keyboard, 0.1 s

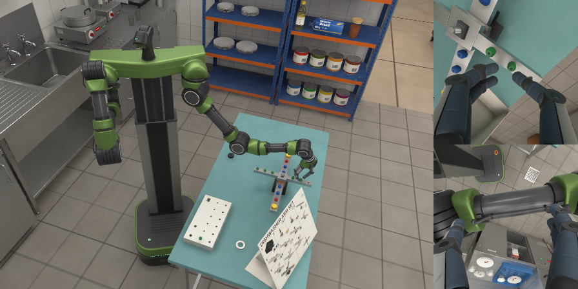R -468 932 1252, 0 100 0, 16 0 -99, 126, tips 0 -75 146, 12 74 147, -12 74 147. L 522 1444 1316, -15 99 -1, 98 15 17, 21, tips 0 19 145, 12 -19 146, -12 -19 147. Base. Camera 2451, 2 68 74, 100 -3 0

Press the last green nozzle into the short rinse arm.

L> a22 r4 s13 e1
